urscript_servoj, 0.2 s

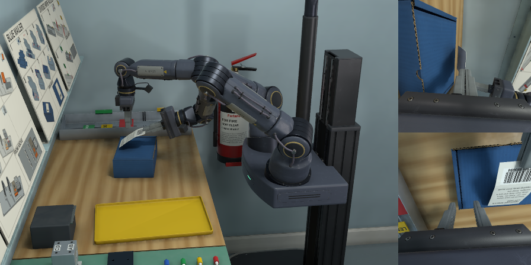R joints -34 71 -85 58 -127 -88 162, 610 -198 917, 0 1 -100, 11 99 1, 34. L joints -20 58 31 108 44 -74 -144, 542 -95 926, 94 -10 -31, 31 -4 95, 0. Torso joints 437. Base. Camera 585 1734 1641, -12 -92 -37, -99 13 0
servoj([-0.5986, 1.2338, -1.4776, 1.0123, -2.2195, -1.5315, 2.8255]) # right
rq_move(175) # right
servoj([-0.3406, 1.0092, 0.5474, 1.8823, 0.7635, -1.2960, -2.5189]) # left
rq_move(255) # left
set_torso([0.437])
set_base([0.000, 0.000, 0.0000])

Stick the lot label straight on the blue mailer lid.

servoj([-0.6133, 1.2518, -1.4712, 0.9890, -2.2109, -1.5376, 2.8650]) # right
servoj([-0.3287, 1.0468, 0.5554, 1.8803, 0.7361, -1.3205, -2.5093]) # left
set_base([0.000, 0.000, -0.0004])
